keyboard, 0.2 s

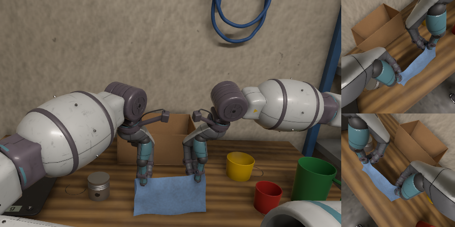R 108 460 710, 6 95 -31, -45 30 84, 0, tips 22 51 152, 30 70 154, 6 68 153. L -46 461 679, 7 95 -32, -12 -31 -94, 0, tips 23 -51 152, 30 -71 154, 6 -67 153. Camera 1447, 2 35 93, 100 -7 0

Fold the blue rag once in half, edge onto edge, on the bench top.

R> d3 r16 s14 k3 L> d3 r17 s13 k2 l1 index 0 1 0
